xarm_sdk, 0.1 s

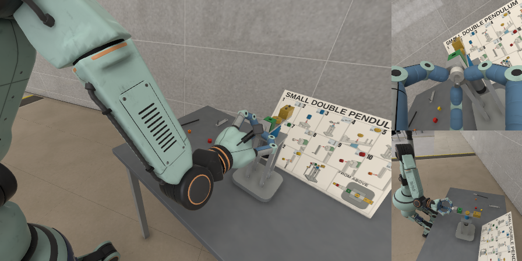R 504 -271 276, 100 -4 1, -1 -49 -87, 24, tips 0 -21 131, 18 9 132, -17 9 132. Base. Camera 104 -416 529, 61 56 -56, 69 -72 4
arm.set_servo_cartesian([503.7, -271.0, 275.8, -89.4, -29.7, -92.4])
arm.set_gripper_position(142)
arm.move_thumb(0.0, -20.5, 131.0)
arm.move_index(17.7, 8.9, 132.0)
arm.move_middle(-16.9, 9.1, 132.2)
base.move(0.0, 0.0, 0.0)

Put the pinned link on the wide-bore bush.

arm.set_servo_cartesian([472.7, -266.3, 281.3, -89.2, -34.5, -88.2])
arm.set_gripper_position(163)
arm.move_thumb(0.0, -21.6, 132.0)
arm.move_index(18.7, 10.4, 132.0)
arm.move_middle(-19.1, 10.9, 132.0)
